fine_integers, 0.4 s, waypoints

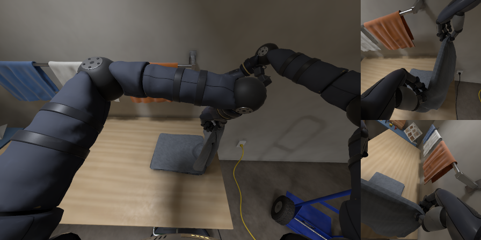R 634 -212 1210, 0 0 -100, 35 94 0, 2, tips 19 43 122, 21 62 125, 4 58 125, -12 54 121, -28 55 110. L 431 -142 1210, -1 -28 -96, -82 -55 17, 1, tips 15 -41 124, 25 -57 126, 4 -59 125, -12 -53 122, -27 -53 110. Base. Head 0 46. Camera 131 0 1554, 70 0 -72, 0 -100 0
63422,-21181,120965,5628,30880,63,172,1921,4314,12245,2143,6162,12539,408,5810,12513,-1243,5402,12119,-2802,5542,10954,43115,-14226,120975,25553,-13306,1730,122,1549,-4145,12384,2455,-5674,12627,388,-5859,12516,-1240,-5318,12219,-2722,-5346,10966,0,0,0,6,8010

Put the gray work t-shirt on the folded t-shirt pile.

63287,-21590,120780,3735,31177,79,0,1906,6816,10941,2057,4406,11868,415,4996,12118,-1244,5393,12119,-2794,5538,10955,42206,-17361,120782,25882,-11624,1794,0,1915,-7097,10833,1998,-3799,11825,457,-5090,12089,-1283,-5187,12186,-2758,-5403,10967,0,0,0,6,8020
